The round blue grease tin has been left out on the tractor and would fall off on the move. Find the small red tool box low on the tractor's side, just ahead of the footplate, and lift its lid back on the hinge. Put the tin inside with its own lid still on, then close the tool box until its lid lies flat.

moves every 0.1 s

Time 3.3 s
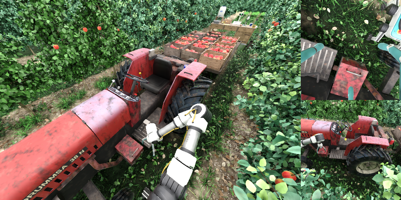C544 R502757357500600500425500434153t500417700i572541700m428541700e573624347 E448544

R473522504501523500500t500511500i490495500m510495500
R475521503500522500500t500511500i491495500m509495500
R478519503500520501500t500511500i491495500m509495500e501550512
R480518504500520501500t500511500i491494500m509494500e484524513
R478518504501521500500t500511500i491494500m509494500e469502516
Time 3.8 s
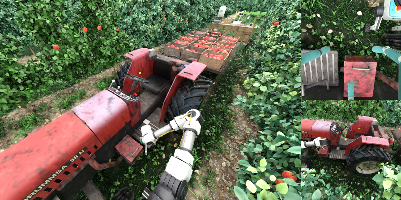C544 R492766359500600500408500461118t500436700i557533700m443533700e571646354 E448544

R475520504501522500500t500511500i490494500m510494500e457492518
R473522503500523500500t500511500i490495500m510495500e456495517
R473523504500523501500t500511500i490495500m510495500e457499515
R473523504500523501500t500512500i490494500m510494500
R473523503500524501500t500512500i490494500m510494500
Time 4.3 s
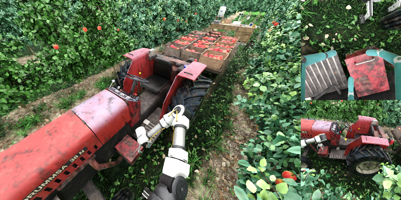C544 R481776361501600500400501494083t500454700i542524700m458524700e552643361 E448544

R473523503500524501500t500512500i490494500m510494500e453500510
R474523503500524501500t500512500i490494500m510494500e449497507
R474522503500523501500t500512500i489494500m511494500e447498505
R474523503500524500500t500513500i489494500m511494500e448501503
R473521505500524501500t500506500i489494500m511494500e450503501
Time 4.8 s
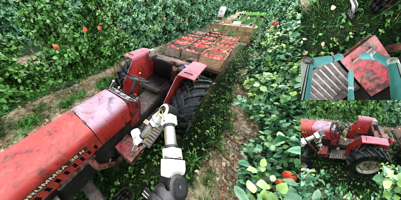C544 R469787363501600500404501530045t500474700i526515700m474515700e530642364 E448544

R474522504501524500500t500505500i495497500m505497500e453506500
R475522504501522500500t500502499i498499499m502499499
R478520503500520500500t500509498i492495497m508495497
R482515502500516501500t500501500i498499500m502499500
R487508502501512501500
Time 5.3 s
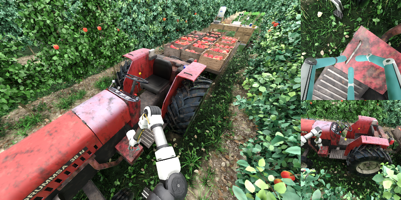C544 R460797366501600499418501557029t500479699i518511699m482510699e504642362 E448544

R494503501
hold
Ri501500500
hold
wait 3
R500498497
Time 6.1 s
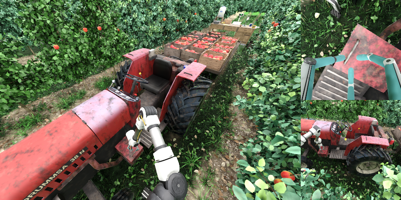C544 R458798366500600500420500560034t500477700i520512700m480512700e497641359 E448544

R500498496
hold
R501499497500500500500
hold
hold
R514497495501500503500e535506511
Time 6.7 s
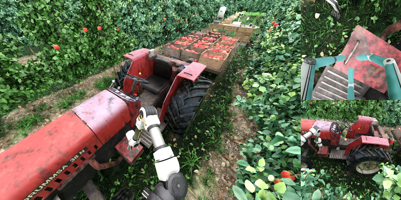C544 R459797366500600500420500560034t500477700i520512700m480512700e497641359 E448544

R529495492502500507500e569510518
R546493488503500511500e603515520
R554491484504500515500e615517511
R559490482504500516500e622520498
R561491480504500517500e624522484
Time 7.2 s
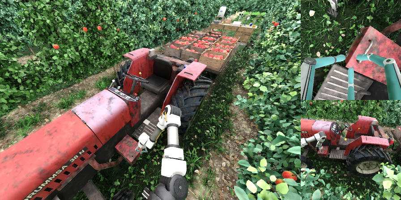C544 R479793361483598505421483559034t500477700i520512700m480512700e537644364 E448544

R553492480504500515500e609519476
R542493482503500513500e582513474
R533495485503500510500e558508476
R529496488502500508500e543501479
R528497489502500507500e535499481
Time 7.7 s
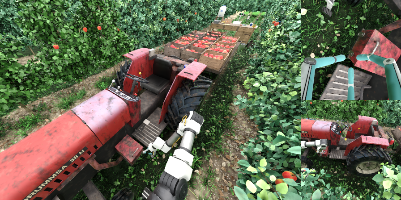C544 R493790356467594509426468559034t500477700i520512700m480512700e572650354 E448544

R527497490502499507500
R520498492
hold
hold
hold
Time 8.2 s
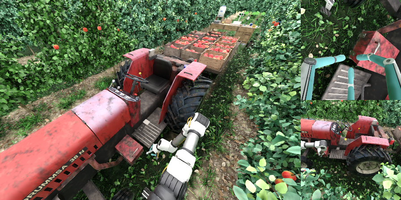C544 R500790354461591511427462557034t500477700i520512700m480512700e579649350 E448544

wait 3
R499499500
hold
R499499500
hold
hold
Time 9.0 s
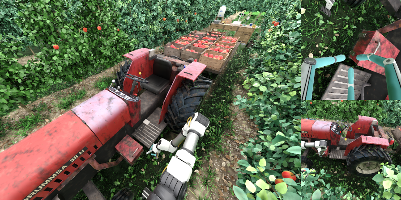C544 R500790354461592511427462557034t500477700i520512700m480512700e579649350 E448544

R487501504499501498500e495509504
R475504507499501495500e491518508
R469506507498500493500e493528508
R473506505498500493500e502536501
R477505505500500494500e522559485
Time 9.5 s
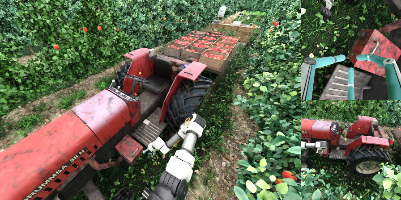C544 R492792357467594509425468559034t500477700i520512700m480512700e577656352 E448544

R483504504499500494500e535578471
R485503502498500494500e527578470
R487504501498500494500
R481503503499500495500
R473507505498500493500e483569486
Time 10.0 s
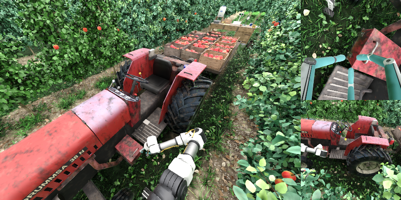C544 R484795359475596507423475559034t500477700i520512700m480512700e585687343 E448544

R464509509498500491500e465583485
R455511510497499489500e445590486
R447512512497499487500e426579493
R443513513496500485500
R449510512497500487500
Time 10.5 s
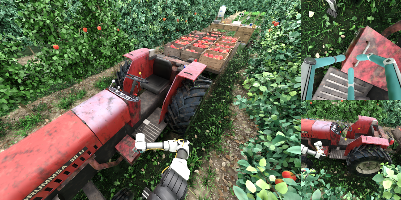C544 R467800363491600502420491560034t500477700i520512700m480512700e562720338 E448544

R460507509498500490500
R478503505500500494500
R491501502500500497500
hold
hold
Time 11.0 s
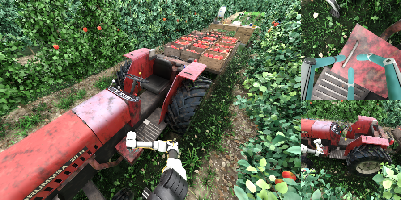C544 R458803366501600499420501560034t500477700i520512700m480512700e545726339 E448544

R500498499
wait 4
R501498499
hold
hold
hold
R500511499
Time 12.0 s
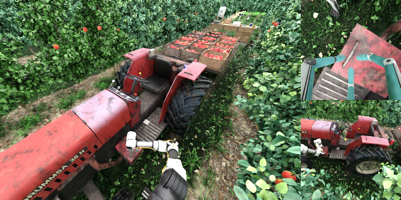C544 R458802366500600500420500560034t500477700i520512700m480512700e546726339 E448544

R500523499
R500530498
R500529499
R500525499
R500520499
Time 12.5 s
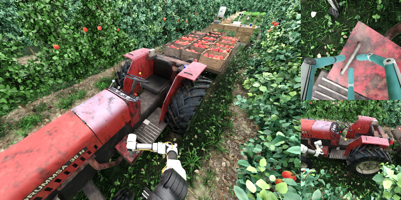C544 R458814366500600499420501560034t500477700i520512700m480512700e544729337 E448544

R500513498
hold
hold
Rt500503500i497499500m503498500
Rt500505500i495498500m504497500
